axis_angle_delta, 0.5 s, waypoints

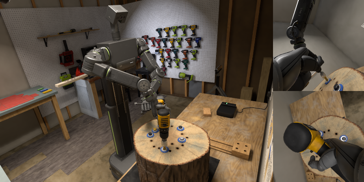R 679 -231 1112, 79 47 -40, -17 -45 -88, 7, tips 27 26 94, 20 56 86, 4 36 75, -8 29 69, -25 43 67. L 508 -237 1057, 56 -59 -58, -37 45 -82, 0, tips 29 -55 86, 17 -35 54, 5 -34 54, -8 -32 49, -18 -32 46. Base. Camera 1113 -817 1566, -69 61 -38, 70 71 -12

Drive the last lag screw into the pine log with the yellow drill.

right position: -0.2 -0.5 -0.1; rotation: 0.38 0.08 -0.92 3.6; gripper: 0.0; thumb: -0.1 4.3 -2.2; index: -0.5 -1.7 -4.3; middle: 0.0 0.1 -3.3; ring: -0.1 0.7 -3.2; little: 0.6 -0.8 -3.0
left position: 0.4 0.7 -0.5; rotation: -0.75 0.59 -0.31 2.2; thumb: 0.0 -0.1 0.0; index: 0.0 0.0 0.0; middle: 0.0 0.0 0.0; ring: 0.0 0.0 0.0; little: -0.1 0.0 0.0
base: 0.0 0.0 0.0
